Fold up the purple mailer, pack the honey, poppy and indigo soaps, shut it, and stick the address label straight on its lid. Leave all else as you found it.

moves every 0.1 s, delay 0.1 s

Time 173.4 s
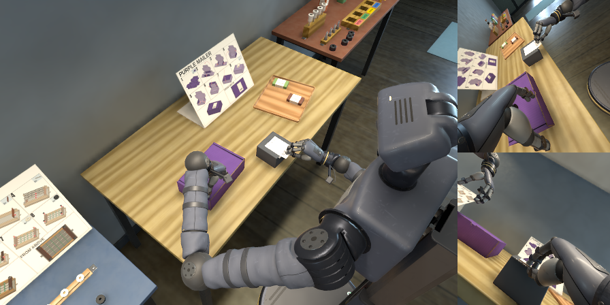C551 R563771465422553534452415521000t515541624i524554625m507554625r490540563l479539557e652747382 L485749408491598485450483415090t515506624i523401626m506401625r490460566l479461560e478713320

R506489495m499493497r500500497e513495498
R509484492r500500497l500500498e516493494
R510480491l500500498e516492493
R511479490r500501497e517491492
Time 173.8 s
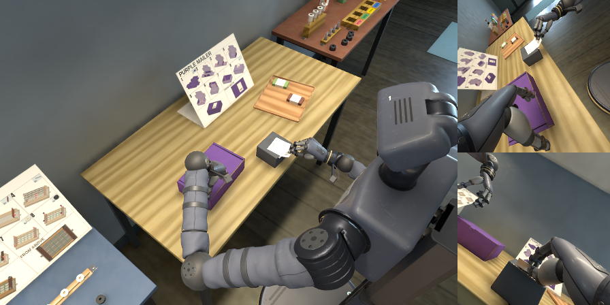C551 R565766463423553534451415522000t515542623i523553625m507553625r490540559l479540554e657745381 L485749408492598485450483415090t515506624i523401626m506401625r490460566l479461560e478713320

R512478490e518489491
R512474490l500501499e520488492
R511470490e521486494
R510470490r499501499l500501499e521486496
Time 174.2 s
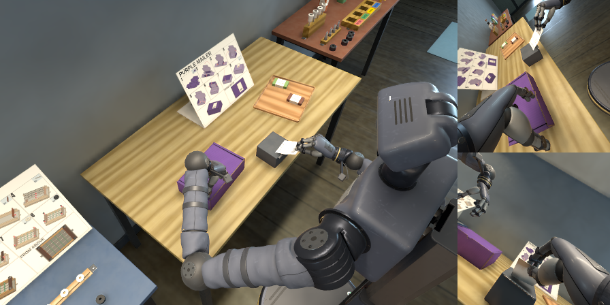C551 R570756459423554534451416522000t515542623i523553625m507553625r490541557l479540552e665741377 L485749408492598485450483415090t515506624i523401626m506401625r490460566l479461560e478713320

R508473492e519487498
R505483496
R502493499r500502499l500501499
R501498500
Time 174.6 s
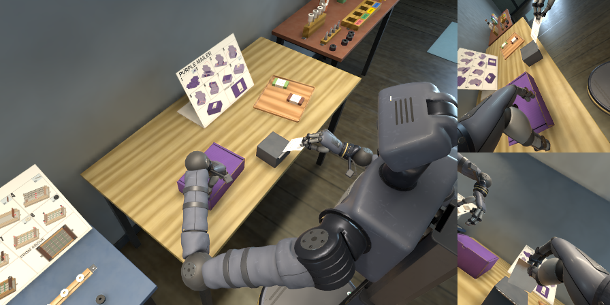C551 R573746456423553534451416521000t515542623i523553625m507553625r490542556l478541551e673735377 L485749408491598485450483415090t515506624i523401626m506401625r490460566l479461560e478713320

hold
hold
hold
Re496502497
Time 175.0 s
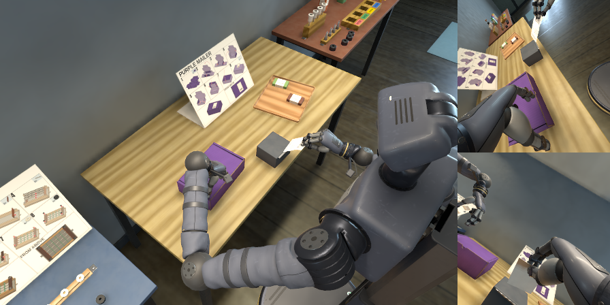C551 R573746456423553534451415521000t515542623i523553625m507553625r490543556l478542550e673735376 L485749408491598485450483415090t515506624i523401626m506401625r490460566l479461560e478713320

Re490505493
R499500500e487507490
R481503502496501502500e484511503 L493500500500499500500
R458506506490501504500e482516523 L482501500500497500500
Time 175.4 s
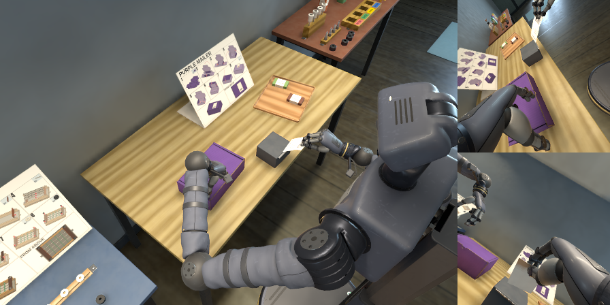C551 R573746456423553534452415522000t515542623i523553625m507553625r490543556l478542550e670737374 L485749408491598485450483415090t515506624i523401626m506401625r490460566l479461560e478713320

R443507506488501504500e481518537 L475502500500496500500
R439506503489501503500e482516543 L474502501500496500500
R439504498490500503500e483512551 L475501500500497500500
R440502495492499503500 L476501500500497500500
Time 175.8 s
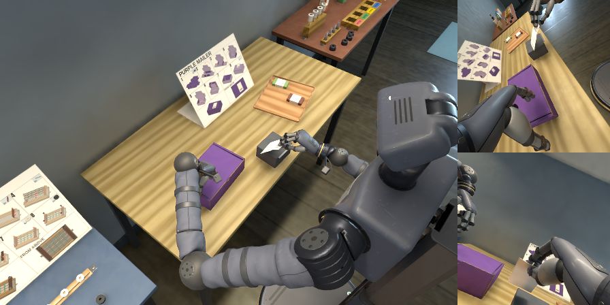C551 R548749457420554526457417537000t515542623i523553625m507553625r490543556l478542550e661744387 L475749409492598484455483412090t515506624i523401626m506401625r490460566l479461560e477712320

R441501492493499502500e481500572 L476501500500496500500
R441501491495499501500e472498566 L475502500500496500500
R442503490497498499500e459502545 L474502500500496501500
R441502487e451505526 L475502500500497501500
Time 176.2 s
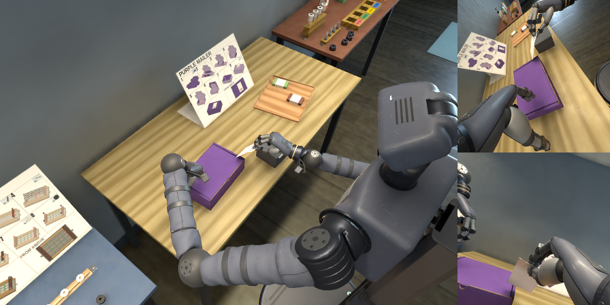C551 R522749454418553520459420543000t515542623i523553625m507553625r490543556l478542550e651746414 L464750408494598484460483410090t515506624i523401626m506401625r490460566l479461560e476710321

R441501484501498499500e447506512 L475501499500497500500
R441500483503498499500 L475501500500496500500
R441500483506499500500t502509497i499494498m499493497e443504493 L476501500500496500500
R442500485510499501500e444498498 L476501500500496500500
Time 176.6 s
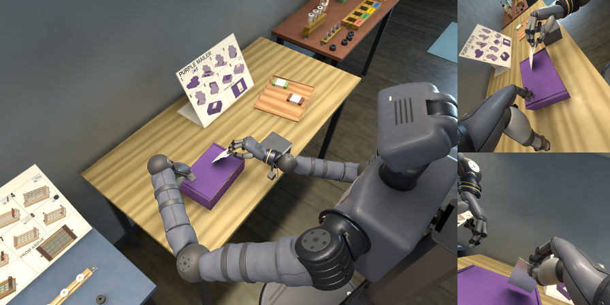C551 R496750448418553519457419540000t515542623i523553625m507553625r490543556l478542550e629748420 L453751409494598483465482408090t515506624i523401626m506401625r490460566l479461560e475708324

R460507488509499501500e462494505 L485501504
R486516494e486496506 L499502509
R503520497500500499500e501500502 L509502512500500501500
R508516497 L511501513
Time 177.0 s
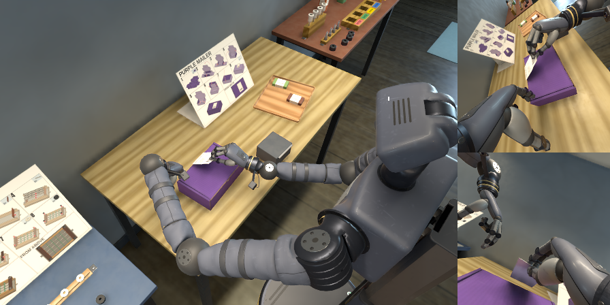C551 R482754444417551524457415532000t515542624i524553625m506553625r490543556l478542550e613747421 L448752411495598483467483407090t515506624i523401626m506401625r490460566l479461560e475707327

R509513496499500498500 L509501513
R508514495498500497500 L507502512
R506513495498500498500 L508503512
R506513495498500498500 L509503512
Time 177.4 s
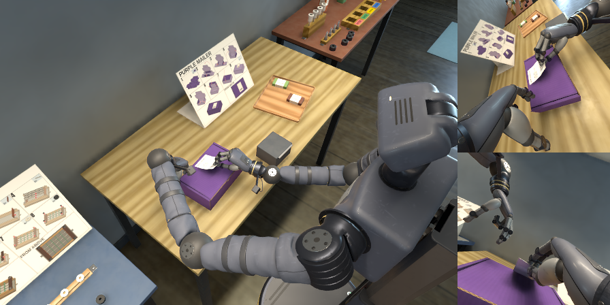C551 R486761442419554523455417534000t515542624i524553625m506553625r490543556l478542550e615748420 L452752416495598483468482407090t515506624i523401626m506401625r490460566l479461560e476707331

R507514496497500497500 L509502512
R506513496497500496500 L509502512
R503509497498500497500 L506501508
hold
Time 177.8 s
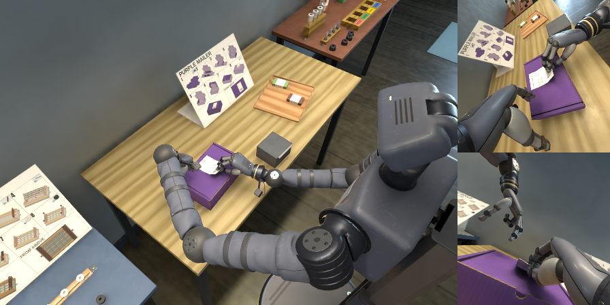C551 R489766440421558521451421537000t515542624i524553625m506553625r490543556l478542550e618749417 L456754422494598483468482407090t515506624i523401626m506401625r490460566l479461560e478708335

L500500501
L500500500
hold
hold
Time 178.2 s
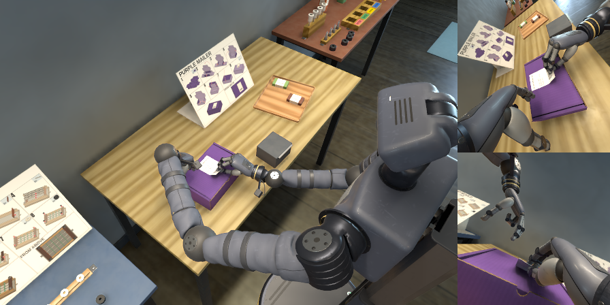C551 R489767440421558520451421537000t515542624i524553625m506553625r490543556l478542550e618749417 L456754422494598483468482407090t515506624i523401626m506401625r490460566l479461560e478708336

L500500499
L500500498
hold
hold
hold
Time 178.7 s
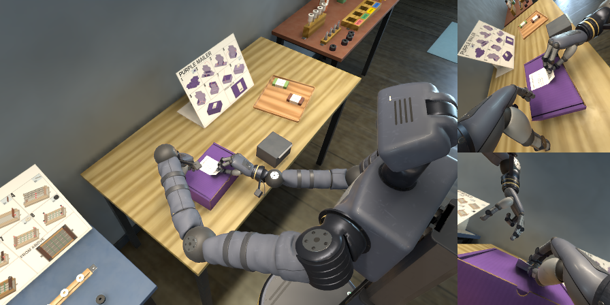C551 R489767440421558520451421537000t515542624i524553625m506553625r490543556l478542550e618749417 L456754422494598483468482407090t515506624i523401626m506401625r490460566l479461560e478708336

L514507516
L528514532
L535517539
R501500501 L532516536
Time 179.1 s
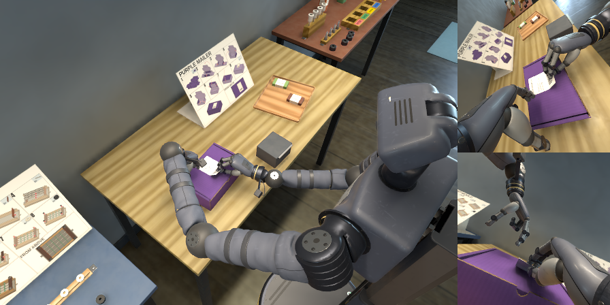C551 R488767440422559520451421537000t515542624i524553625m506553625r490543556l478542550e618749417 L462757428495598483467482407090t515506624i523401626m506401625r490460566l479461560e481709341

L520515522
L507513507
L500513499
L499512499
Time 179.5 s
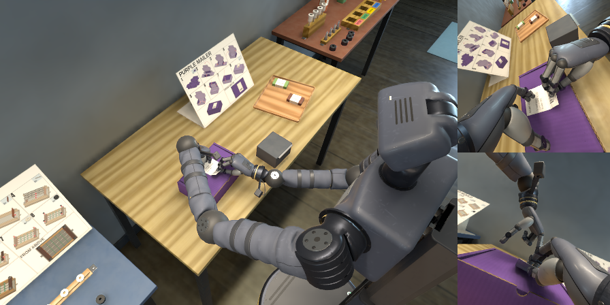C551 R489767440421558520451421537000t515542624i524553625m506553625r490543556l478542550e618749417 L471763438494598483468482407090t515506624i523401626m506401625r490460566l479461560e486711350

L500512500
L500511500
L500509499
Lm500497501
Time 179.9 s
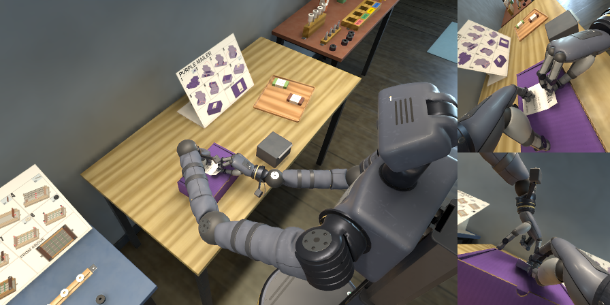C551 R489767440421558520451421537000t515542624i524553625m506553625r490543556l478542550e618749417 L471767438494599484468483407089t515506624i523401626m507403625r490460566l479461560e487712350

hold
Lm500496501
Rt502508497i499496498m499495497 Lm499495501
Rt501503499i500499499m500498499
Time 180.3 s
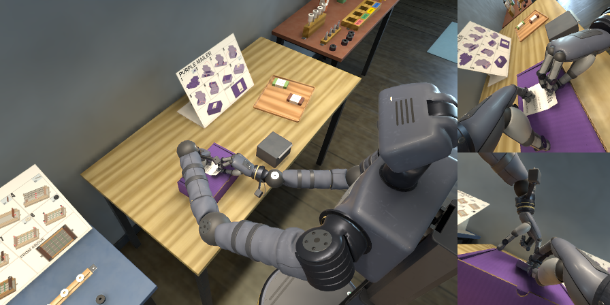C551 R489767440421558520451421537000t515541624i524552625m506553625r490543556l478542550e618749417 L471767438494599486467485407088t515506624i524401626m507403625r490460566l479461560e487713350

Rt500499500i500501500m500501500 Li500499499m499494500
Rt500498500i500502500m500502500 Lm500493500
Rt500497500i500503500m500503500
Rt500496500i500505500m500504500 Li501499500m500493501
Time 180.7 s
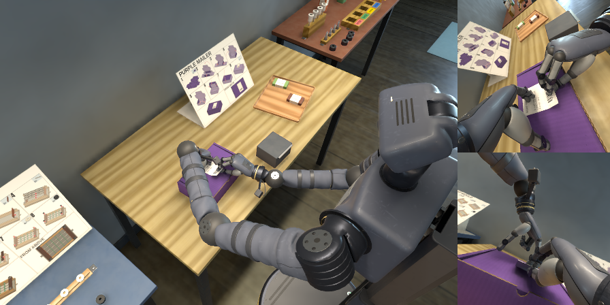C551 R489767440421558520451421537000t515540624i524554625m506554625r490543556l478542550e618749417 L471767438494599486467485407089t515506624i523401625m506403625r490460566l479461560e487713349

Rt500489500i500509500m500509500r500498504l500498504 Lm499492501
Rt501488500l500499503
Rt501489500r500498507l501498505 Lm499491501
Rt501493500r500499504l501499502
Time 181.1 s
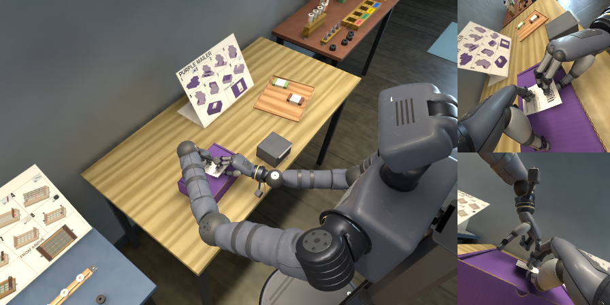C551 R489767440421558520451421537016t514531624i524562625m506562625r490542559l478541553e618749417 L471767438494599486467485407089t515506624i524400625m507403625r490460566l479461560e487713349

Rr500500504l500500502 Li500501500m499490500
Rr500500502l500500502
Rr500500502 Lm499489500
Rt502499501i500501501r500500502l500500502
